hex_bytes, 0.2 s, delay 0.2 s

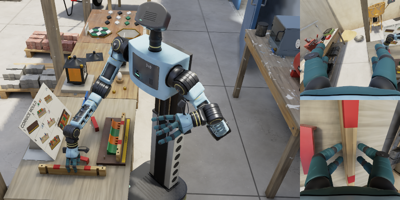R -383 1315 1055, -1 95 -31, -3 -31 -95, 34, tips 19 -25 131, 19 26 131, -19 26 131, -19 -26 131. L 56 789 822, -95 24 -19, -11 33 94, 112, tips 19 66 131, 19 -66 131, -19 -66 131, -19 66 131. Base. Camera 1368, 2 62 79, 100 -3 0

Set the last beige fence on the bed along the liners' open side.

800800800800800800D5F8008328008007D38008007D37FF800826800800800800800800800000800800800800800800800800800800800800800800800
